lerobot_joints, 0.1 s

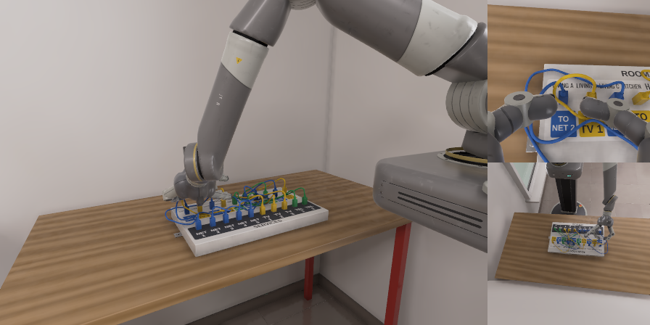R joints -57 52 -6 104 86 -47 73, 607 415 111, 82 -1 -57, 2 -100 4, 23, tips 0 -24 158, 30 125 157, 0 22 160, -30 122 159. Torso joints 813. Base. Camera -198 561 404, 90 -37 -23, -38 -92 -1
{"j1.pos": -57.5, "j2.pos": 51.5, "j3.pos": -5.9, "j4.pos": 104.4, "j5.pos": 85.8, "j6.pos": -47.1, "j7.pos": 72.6, "grip.pos": 15, "thumb_x.pos": 0.0, "thumb_y.pos": -24.0, "thumb_z.pos": 158.1, "index_x.pos": 30.3, "index_y.pos": 124.6, "index_z.pos": 157.0, "middle_x.pos": 0.0, "middle_y.pos": 21.9, "middle_z.pos": 159.9, "ring_x.pos": -30.3, "ring_y.pos": 122.0, "ring_z.pos": 159.5, "t1.pos": 812.9, "forward.pos": 0.0, "left.pos": 0.0, "turn_left.pos": 0.0}

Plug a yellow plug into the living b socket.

{"j1.pos": -56.4, "j2.pos": 54.2, "j3.pos": -6.1, "j4.pos": 103.5, "j5.pos": 79.4, "j6.pos": -46.5, "j7.pos": 78.2, "grip.pos": 11, "thumb_x.pos": 0.0, "thumb_y.pos": -21.0, "thumb_z.pos": 157.1, "index_x.pos": 30.3, "index_y.pos": 120.6, "index_z.pos": 160.0, "middle_x.pos": 0.0, "middle_y.pos": 15.9, "middle_z.pos": 157.9, "ring_x.pos": -30.3, "ring_y.pos": 122.0, "ring_z.pos": 158.5, "t1.pos": 812.9, "forward.pos": 0.2, "left.pos": 0.0, "turn_left.pos": 0.0}
